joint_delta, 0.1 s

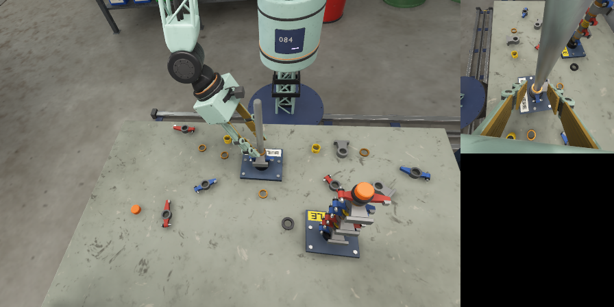R joints 23 47 118 60 35 27, 695 -97 144, 13 48 -87, 97 -26 0, 58. Torso joints 162. Camera 1156 -19 837, -51 -19 -84, -14 98 -14

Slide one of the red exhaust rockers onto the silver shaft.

R533488493450519522500
